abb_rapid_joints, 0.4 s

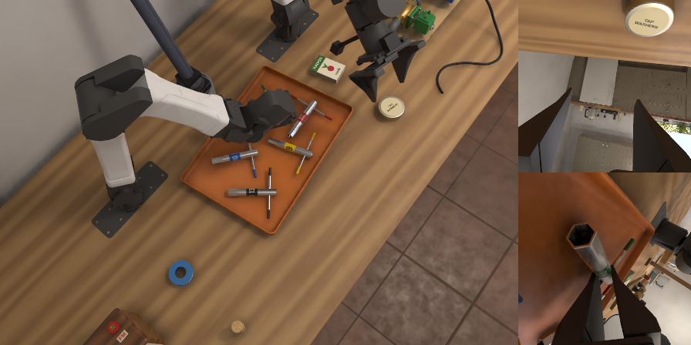R joints 57 14 130 -5 54 22, 167 79 21, -22 77 -61, -67 34 66, 16. L joints 13 -18 129 19 89 -1, 397 217 135, 74 -20 -64, 26 97 0, 75. Camera 583 -318 947, -31 25 -92, 77 64 -9
T_ROB_R: MoveAbsJ [57.3,13.7,130.0,-4.8,53.5,22.1], vmax, fine, tool0;
T_ROB_R: g_MoveTo 15.7;
T_ROB_L: MoveAbsJ [13.3,-18.3,129.0,19.2,88.6,-0.9], vmax, fine, tool0;
T_ROB_L: g_MoveTo 75.0;

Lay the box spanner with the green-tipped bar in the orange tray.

T_ROB_R: MoveAbsJ [57.3,14.0,130.1,-6.1,53.6,22.4], vmax, fine, tool0;
T_ROB_R: g_MoveTo 5.7;
T_ROB_L: MoveAbsJ [13.2,-18.2,128.9,19.1,88.5,-1.0], vmax, fine, tool0;
